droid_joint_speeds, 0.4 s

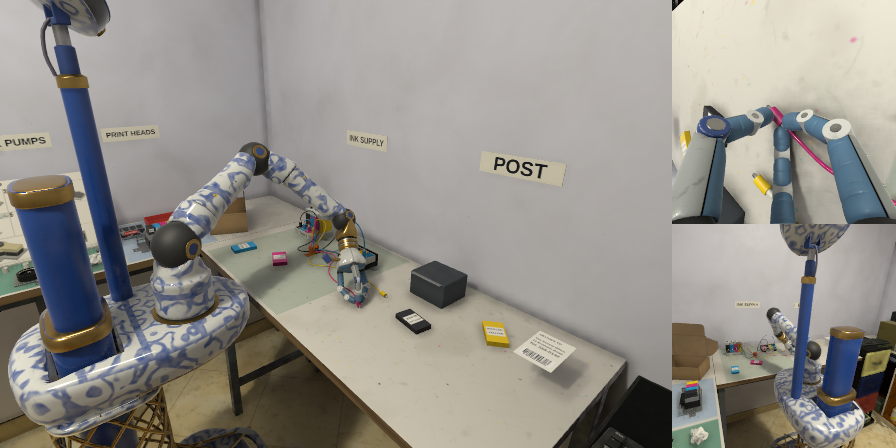R joints -29 58 -44 96 -6 55 -64, 476 -178 12, -31 -64 -71, 32 63 -71, 10, tips 0 -21 146, 8 2 143, -9 2 143. Torso joints 522. Base. Camera -145 -893 602, 57 74 -36, 79 -61 0

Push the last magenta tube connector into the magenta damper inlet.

[0.20, -0.32, 0.43, 0.00, -0.50, 0.21, 0.37, 1.00, 0.000, 0.000, 0.000, 0.000, 0.000, 0.000, 0.000, 0.000, 0.000, 0.003, 0.000, 0.000, 0.000]
